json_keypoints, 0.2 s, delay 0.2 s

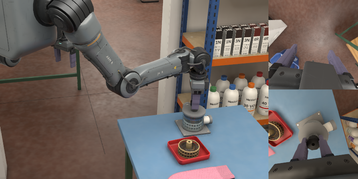R 557 -403 119, 0 0 -100, 82 58 0, 34. L 515 311 110, 0 0 -100, 0 -100 0, 94. Base. Camera -739 -1063 975, 70 53 -49, 61 -79 2
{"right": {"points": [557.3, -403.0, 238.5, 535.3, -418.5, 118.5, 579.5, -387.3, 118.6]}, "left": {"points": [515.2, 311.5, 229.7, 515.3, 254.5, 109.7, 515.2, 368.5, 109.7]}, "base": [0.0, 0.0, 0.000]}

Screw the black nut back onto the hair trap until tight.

{"right": {"points": [557.2, -401.9, 237.5, 547.6, -399.2, 117.5, 567.1, -404.7, 117.5]}, "left": {"points": [515.1, 311.5, 229.8, 515.1, 254.5, 109.8, 515.1, 368.5, 109.8]}, "base": [-0.1, 0.0, 0.000]}
